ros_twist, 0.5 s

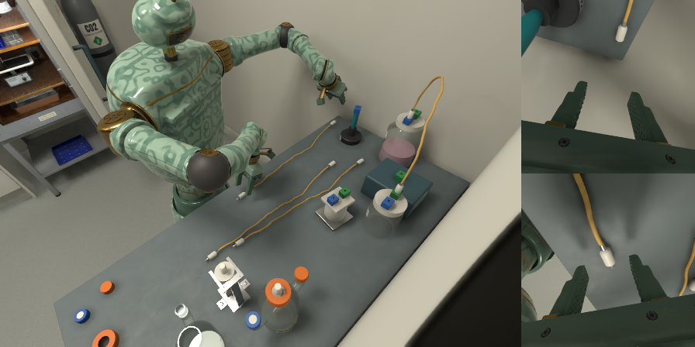R 332 -83 48, -13 -28 -95, 90 -44 0, 52. L 519 431 147, 22 53 -82, -93 35 -2, 52. Base. Camera 687 -574 772, -33 59 -74, 90 43 -6

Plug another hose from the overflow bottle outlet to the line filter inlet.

right_twist: {linear: {x: -0.006, y: -0.009, z: 0.012}, angular: {x: -0.42, y: 0.19, z: 0.15}}
right_gripper: {position: 0.052}
left_twist: {linear: {x: -0.005, y: 0.019, z: -0.100}, angular: {x: 0.22, y: -0.11, z: -0.24}}
left_gripper: {position: 0.052}
cmd_vel: {linear: {x: 0.000, y: 0.000}, angular: {z: 0.000}}
